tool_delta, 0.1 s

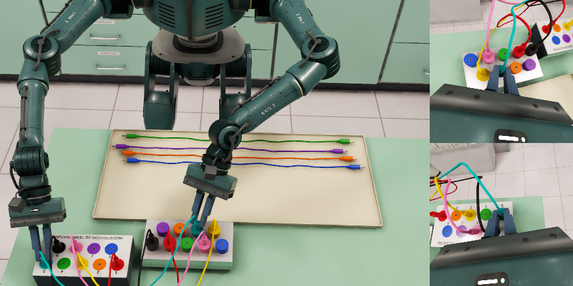R -380 1037 616, 10 75 -66, -99 1 -14, 12. L -39 1027 702, -29 75 -59, -90 0 44, 12. Base. Camera 1114, 0 74 68, 100 0 0

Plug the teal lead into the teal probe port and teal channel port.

R500500500500500500488 L501500499500501500488 B500500500
